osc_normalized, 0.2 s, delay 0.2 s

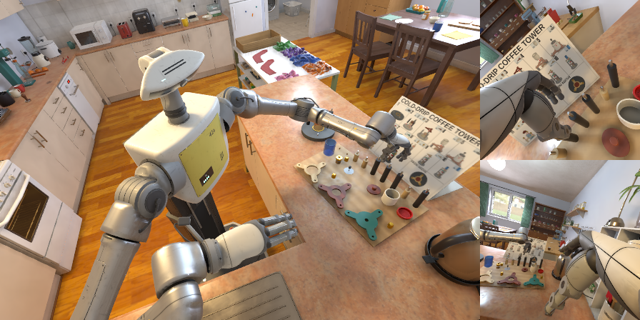R 411 -168 416, 18 61 -77, 74 43 52, 104, tips 9 -10 133, 25 112 135, 7 113 135, -11 113 131. L 724 467 158, -1 0 -100, -83 -56 0, 54, tips 13 -16 134, 26 -86 135, 6 -86 135, -11 -44 71. Base. Camera 529 -396 927, -40 58 -71, 88 45 -13

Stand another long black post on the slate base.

[0.000, 0.000, 0.000, 0.000, 0.000, 0.000, -1.00, 0.000, 0.000, 0.000, 0.000, 0.000, 0.000, 0.000, 0.000, 0.000, 0.000, 0.000, 0.000, 0.000, 0.000, 0.000, 0.000, 0.000, 0.000, -0.05, 0.000, 0.000, 0.000, 0.000, 0.000, 0.000, 0.000, 0.000, 0.000, 0.000, 0.000, 0.000, 0.000, 0.000, 0.000]
